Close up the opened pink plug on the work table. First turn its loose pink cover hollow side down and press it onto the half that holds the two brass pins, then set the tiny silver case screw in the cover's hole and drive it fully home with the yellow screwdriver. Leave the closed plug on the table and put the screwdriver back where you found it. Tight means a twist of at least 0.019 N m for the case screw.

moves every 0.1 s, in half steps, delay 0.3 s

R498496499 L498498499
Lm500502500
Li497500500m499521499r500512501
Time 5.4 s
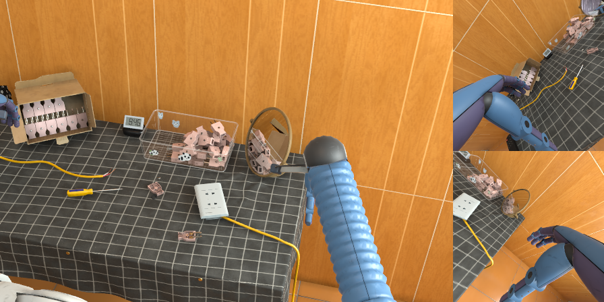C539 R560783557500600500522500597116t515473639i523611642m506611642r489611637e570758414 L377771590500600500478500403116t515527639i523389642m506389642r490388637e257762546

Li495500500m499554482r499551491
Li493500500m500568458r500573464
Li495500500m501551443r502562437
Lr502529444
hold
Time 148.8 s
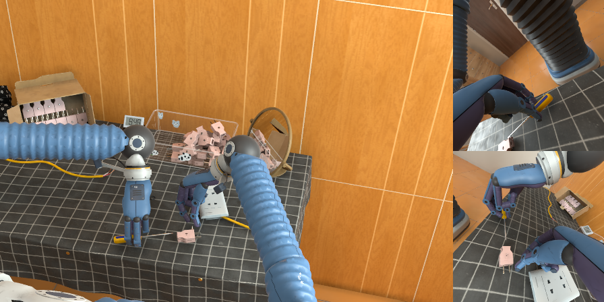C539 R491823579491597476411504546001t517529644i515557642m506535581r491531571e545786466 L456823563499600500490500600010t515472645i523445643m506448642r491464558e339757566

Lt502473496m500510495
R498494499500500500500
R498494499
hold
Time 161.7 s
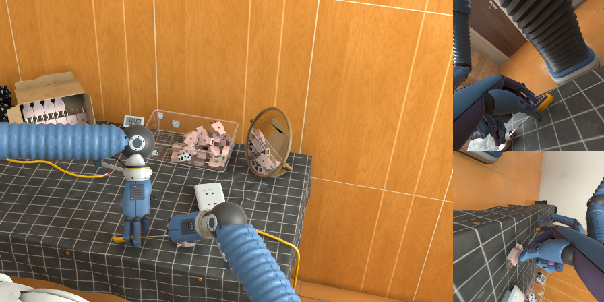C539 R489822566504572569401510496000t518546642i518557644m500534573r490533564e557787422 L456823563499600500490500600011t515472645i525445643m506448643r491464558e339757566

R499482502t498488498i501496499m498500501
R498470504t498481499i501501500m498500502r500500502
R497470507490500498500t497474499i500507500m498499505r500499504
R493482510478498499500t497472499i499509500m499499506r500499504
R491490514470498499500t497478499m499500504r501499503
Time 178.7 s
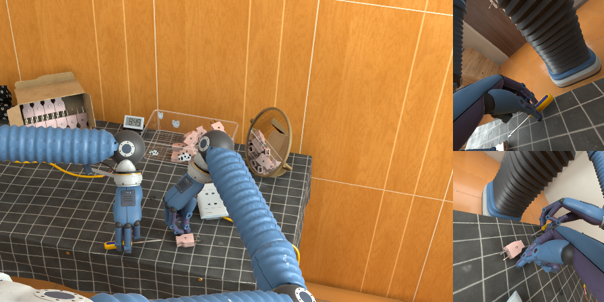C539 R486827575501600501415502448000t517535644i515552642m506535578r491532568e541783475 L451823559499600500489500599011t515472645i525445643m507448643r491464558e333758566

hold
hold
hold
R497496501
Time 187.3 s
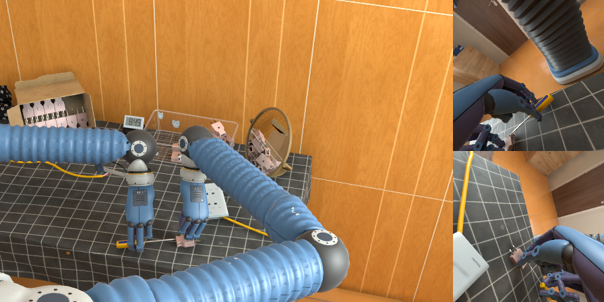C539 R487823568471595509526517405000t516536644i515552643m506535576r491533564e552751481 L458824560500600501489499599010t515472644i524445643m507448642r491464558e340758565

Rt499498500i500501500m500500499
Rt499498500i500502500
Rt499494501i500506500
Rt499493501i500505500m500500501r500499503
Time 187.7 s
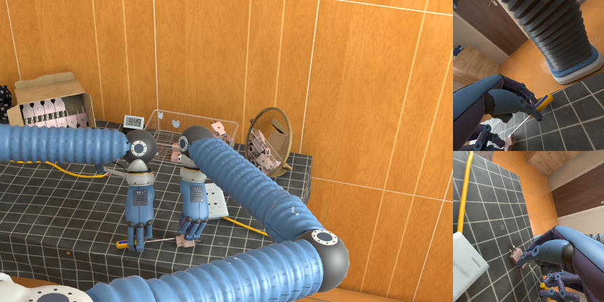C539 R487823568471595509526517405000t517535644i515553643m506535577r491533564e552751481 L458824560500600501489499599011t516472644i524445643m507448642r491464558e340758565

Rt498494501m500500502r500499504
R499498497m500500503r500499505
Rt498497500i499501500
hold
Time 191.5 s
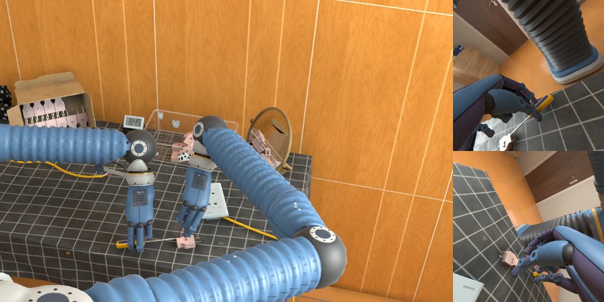C539 R489816567471596498493496400022t516515644i514571642m506534582r491531571e551751483 L458824560500600501489499599010t515472644i524445643m507448642r491464558e340758565

R501496498487536500500m500500499
R498494499488536503500
R498496499488536503500
R500496500488534501500
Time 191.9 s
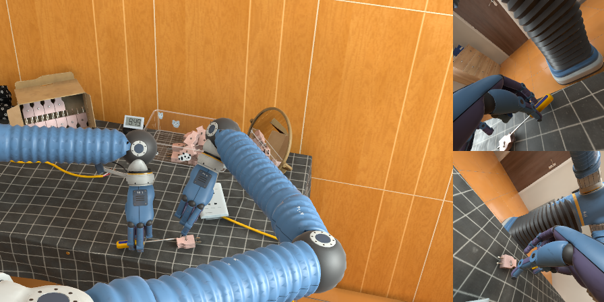C539 R489816567469595493469484406024t516514644i515572642m506534582r491531571e551752482 L458824560500600501489499599010t515472644i524445643m507448642r491464558e340758565

R501498498487534500500
R500496500487536500500t499497500e508504484
R498496499488536501500
R499496497488536501500
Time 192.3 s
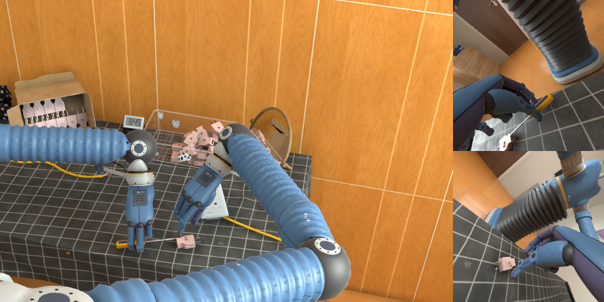C539 R489815567467594493449476417024t516513644i515572642m506534582r491531571e553754478 L458824560500600501489499599010t515472644i524445643m507448642r491464558e340758565

R499498497486536502500
R498496499486536502500
R500496500487534500500e509502480
R499498497485534499500
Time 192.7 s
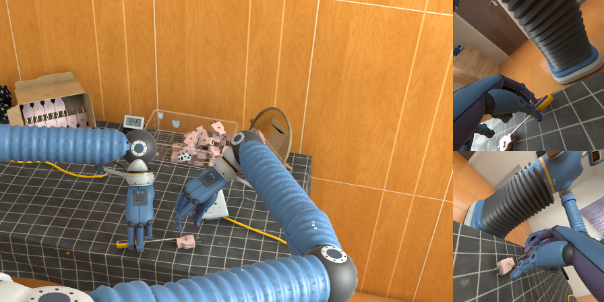C539 R489815567464593493428468439026t516511644i515572642m506534582r491531571e556754473 L458824560500600501489499599010t515472644i524445643m507448642r491464558e340758565

R498496499485534499500
R499498497485536499500
R499496497487536500500
R499496497487534500500e511496476
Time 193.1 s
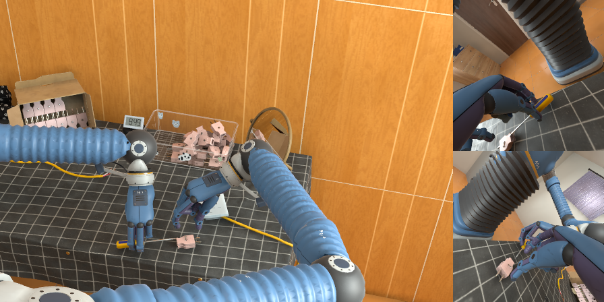C539 R489815567462592492415462463027t516511644i515572642m506534582r491531571e558754468 L458824560500600501489499599010t515472644i524445643m507448642r491464558e340758565

R500496500487534500500
R498496499487532500500
R499496497491522500500
hold
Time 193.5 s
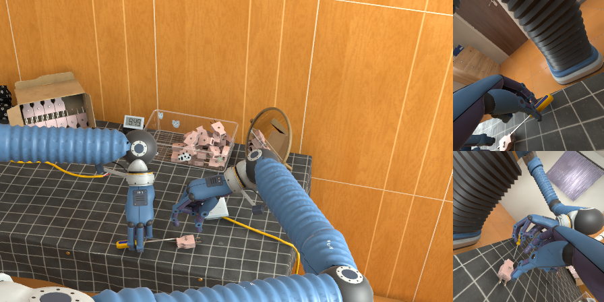C539 R489816567460591492409459490027t516511644i515572642m506534582r491531571e561754462 L458824560500600501489499599010t515472644i524445643m507448642r491464558e340758565

hold
hold
R496496498494514499500
R498496499487528500500 Lt504473497i496518491
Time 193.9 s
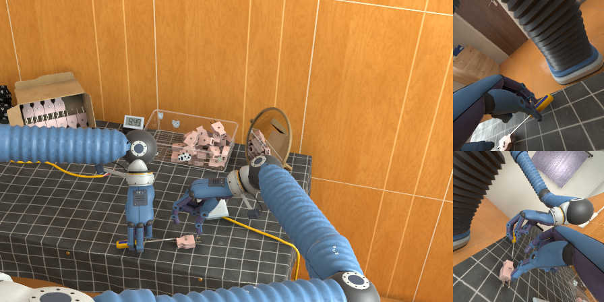C539 R489815567459591492409459507027t516511644i515572642m506534582r491531571e563753458 L458824560500600501489499599010t515472644i524445643m507448642r491464558e340758565

R499496497485534499500
R501496498485534499500e509490480
R498496499485534499500
R500496500485534499500
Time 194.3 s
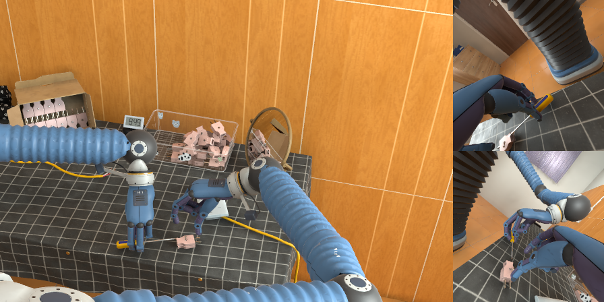C539 R489815567458590492410460518027t516511644i515572642m506534582r491531571e564753456 L458824560500600501489499599011t515472644i524445643m507448642r491464558e340758565

R496498498483534499500
R498496499483534499500 L501496498
R499496497485534499500 L512496499
R499498497485534499500e508482488 L524496500500498500500
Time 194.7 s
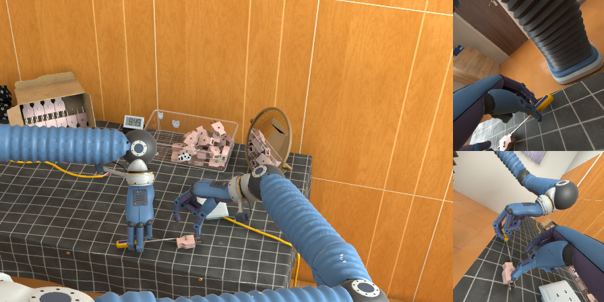C539 R489816567456589491418464544027t516511644i515572642m506534582r491531571e566750450 L458824560500600501489499599011t515472644i525445643m507448642r491464558e340758565

R499500497485532499500 L531498499
R498506495483532499500 L532498502
R496508494483534499500 L530496501e543498494
R496508494483534499500 L530496501500498500500e541496493
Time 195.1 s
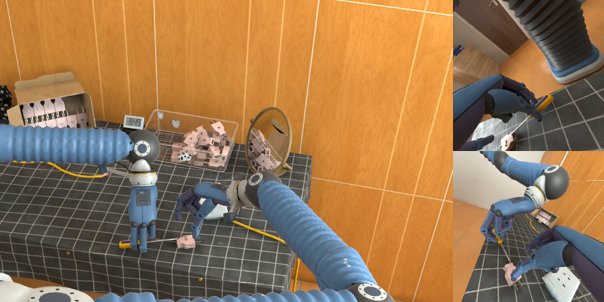C539 R489816567454588491432471567027t516511644i515572642m506534582r491531571e568746446 L461824560499600500488499599011t515472644i525445643m507448642r491464558e342758565

R499508493483532499500 L531496499e542500491
R499510493483532499500 L533496500e544506487
R499512493481534498500 L530496501e543504489
R496508494483532499500 L529496498501498498500e540502490
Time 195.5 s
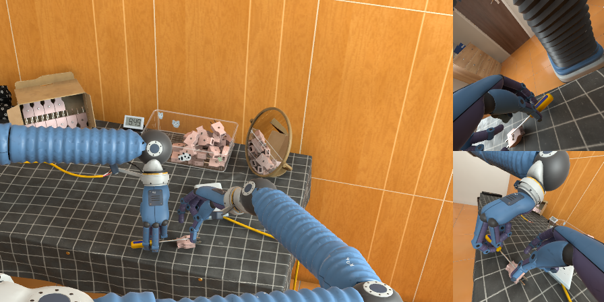C539 R489818566452588491450481585027t516511644i515572642m506534582r491531571e570742443 L468824560499600500487500599011t515472644i525445643m507448642r491464558e350757564

R497502496489520499500 L518496500e528502491
R496498498 Le518502495
hold
hold
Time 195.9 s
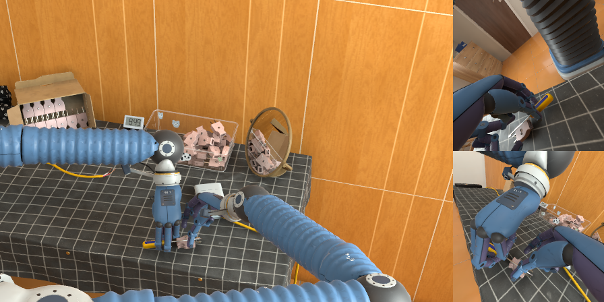C539 R489821565451587491471493596027t516511644i515572642m506534582r491531571e571736443 L475824560499600500486500599011t515472644i525445643m507448642r491464558e357757562

hold
hold
hold
Rr500499500
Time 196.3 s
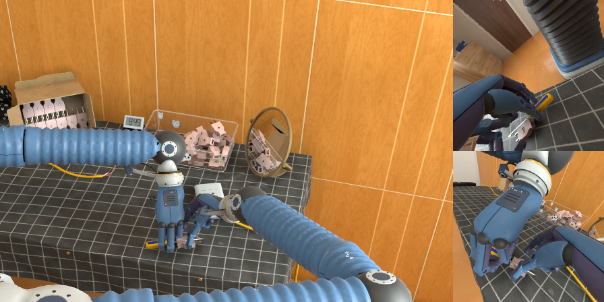C539 R489821565450586491474495597027t516511644i515572642m506534582r491531571e571735443 L476824560500600500486500599011t515472644i525445643m507448642r491464558e357757562

hold
Rr500499500
Rr500499500
Rr500499500
Rr500499500
Rr500499500
Rr500499500
Rr500499500
Rr500499500
Rr500499500
Rr500499500
Rr500499500
R499496497r500499500 L498496499499500502500
R497498496499500497500r500499500 L500494500497500507500
R498500495r500499500 L501494498498500510500
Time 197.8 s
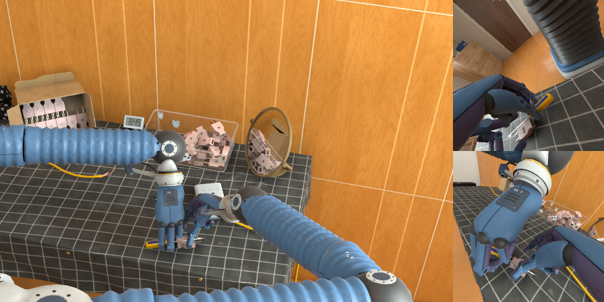C539 R489821565450586491474495596027t516511644i515572642m506534582r491528571e571735443 L476824560500600500486500599011t515472644i525445643m507448642r491464558e357757562

R498500495r500499500 L503494499498500510500
R498500495
R498500495r500499500 L499498497
R498500495 L496500498
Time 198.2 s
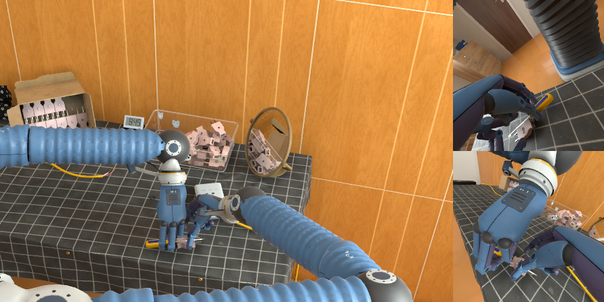C539 R489822564451587491474496596027t516511644i515572642m506534582r491526571e571735443 L476824560495600499486501599011t515472644i525445643m507448642r491464558e360757561

R498500495r500499500 L498502499
R498500495
R500502496r501499500 L498502499
R500500496
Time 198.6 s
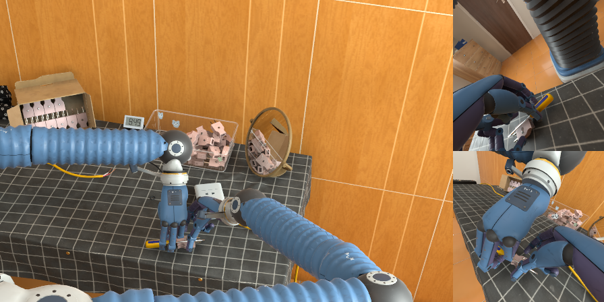C539 R489823564451587491474496596027t516511644i515572642m506534582r491525571e571735443 L476824560493600498486501599011t515472644i525445643m507448642r491464558e362756561

Rr500499500 L498500499
R497496496r500499500 L498500499
L498498499499500502500
hold
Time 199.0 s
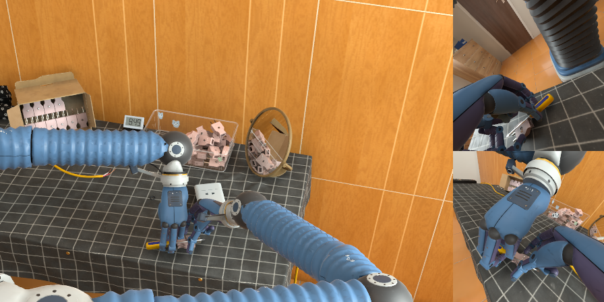C539 R489824563451587491474496596027t516511644i515572642m506534582r492524571e571736442 L476825560493600498486501599011t515473644i524445643m507448642r491464558e362757561

hold
R498496499
hold
hold
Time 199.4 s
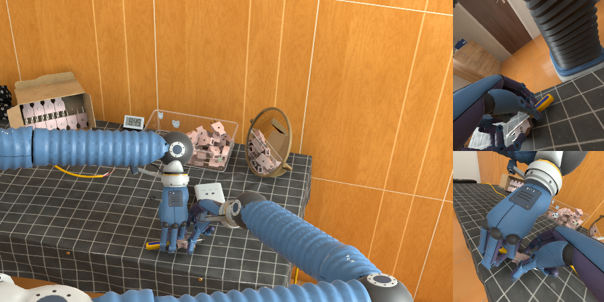C539 R489824563451587491474496596027t516511644i515572642m506534582r492524571e571736442 L476825560492600498486501599011t515473644i524445643m507448642r491464558e362757560

hold
hold
hold
hold
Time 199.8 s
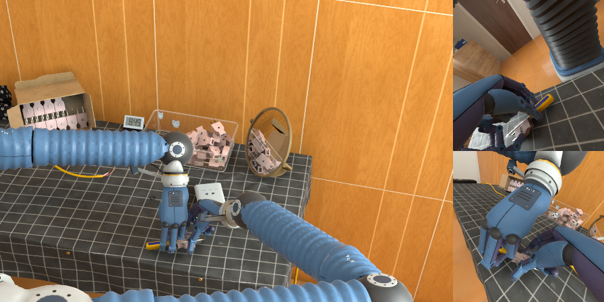C539 R489824563451587491474496596027t516511644i515572642m506534582r492524571e571736442 L476825560492600498486501599011t515473644i524445643m507448642r491464558e362757560

hold
hold
hold
R497496496
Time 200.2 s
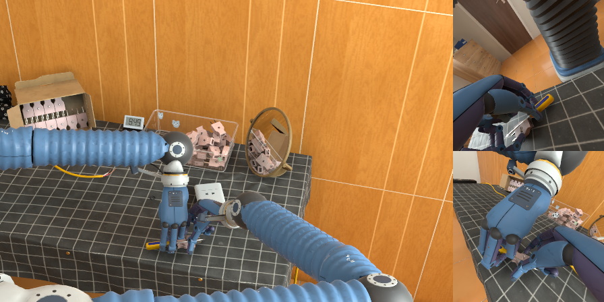C539 R489824563451587491474496596027t516511644i515572642m506534582r492524571e571736442 L476825560492600498486501599011t515473644i524445643m507448642r491464558e362757560

R498496495499500502500
R498496495
R498496495
R498496495
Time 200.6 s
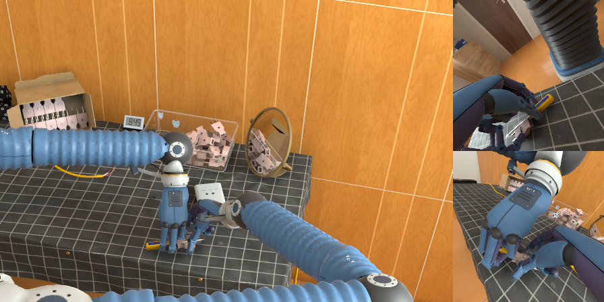C539 R489824562451587491474496596027t516511644i515572642m506534582r492524571e571736442 L476825560492600498486501599011t515473644i524445643m507448642r491464558e362757560

hold
R497496496
R497496496
hold
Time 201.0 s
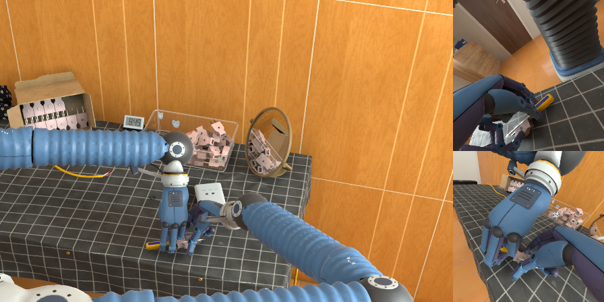C539 R489824562451586490474496597027t516511644i515572642m506534582r492524571e571736441 L476825560492600498486501599011t515473644i524445643m507448642r491464558e362757560

hold
hold
hold
hold
hold
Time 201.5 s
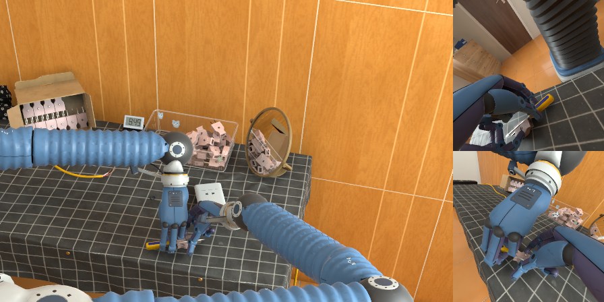C539 R489824561451586490474496597027t516511644i515573642m506534582r492524571e571736441 L476825560492600498486501599011t515473644i524445643m507448642r491464558e362757560

hold
hold
hold
hold
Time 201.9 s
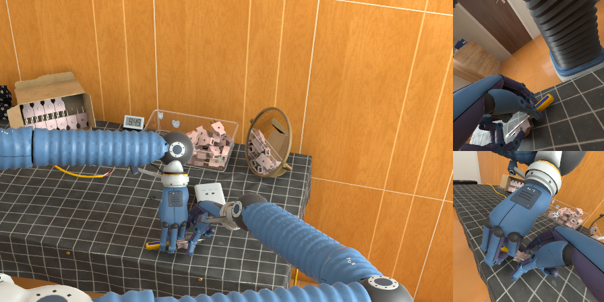C539 R489824561451586490474496597027t516511644i515573642m506534582r492524571e571736441 L476825560492600498486501599011t515473644i524445643m507448642r491464558e362757560

R498496499501500498500
R496494498
hold
hold
